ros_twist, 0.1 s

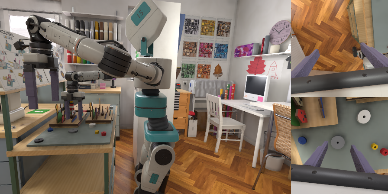R 515 22 101, -1 0 -100, -99 15 1, 70. L 456 420 288, 0 0 -100, 0 -100 0, 128. Base. Camera 121 1007 416, -5 -98 -17, -100 4 4

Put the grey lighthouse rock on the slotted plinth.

right_twist: {linear: {x: 0.017, y: 0.023, z: -0.149}, angular: {x: 0.00, y: 0.00, z: 0.00}}
right_gripper: {position: 0.070}
left_twist: {linear: {x: 0.000, y: 0.000, z: 0.000}, angular: {x: 0.00, y: 0.00, z: 0.00}}
left_gripper: {position: 0.128}
cmd_vel: {linear: {x: 0.000, y: 0.000}, angular: {z: 0.00}}
